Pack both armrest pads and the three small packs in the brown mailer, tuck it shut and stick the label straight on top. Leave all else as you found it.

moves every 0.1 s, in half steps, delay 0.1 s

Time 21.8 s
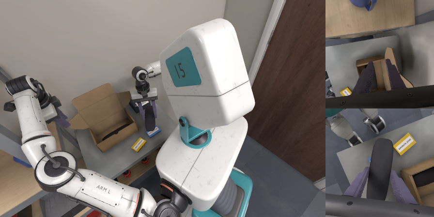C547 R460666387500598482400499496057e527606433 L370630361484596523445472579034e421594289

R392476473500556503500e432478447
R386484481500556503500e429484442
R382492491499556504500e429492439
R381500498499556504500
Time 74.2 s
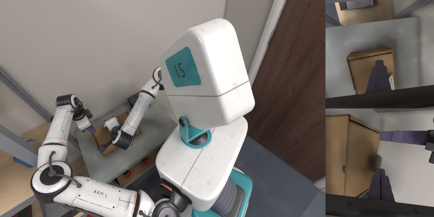C547 R412656375447547571473412538000e488600386 L388662369488598517443479580000e416600284

R509534484e487528496 L545516561500498500500
R511536485e483542503 L546518562
R510536490e482546505 L543518557
R505532491e485542505 L531520543
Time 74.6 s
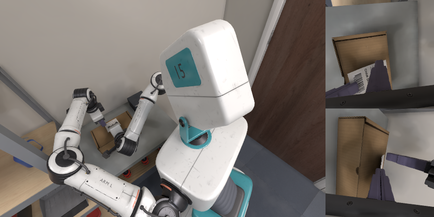C547 R414663372448547571472412538000e485606386 L398666382488598516443480579000e419601295

R504528493e489534503 L519522526
R501516496e492530506 L509514511
R501506499e493532510 L503504503
R500500500500500500516e495532512
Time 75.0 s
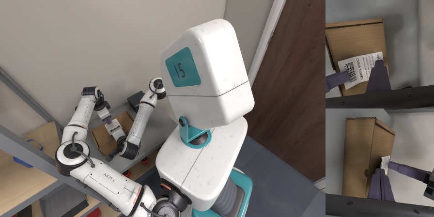C547 R415668371448547571473412538000e482616388 L401669387488598517443479579000e421602301

L503510503
R500498500 L506520505
R500494500 L506518505
R500492500 L504510504
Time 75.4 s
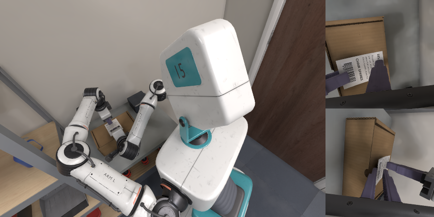C547 R415668371448547571473412538016e482618389 L402671387487598517443479579000e421603302

R499494501 L504500501
R499496501 L508486497
L518482478
R501496499 L531490458
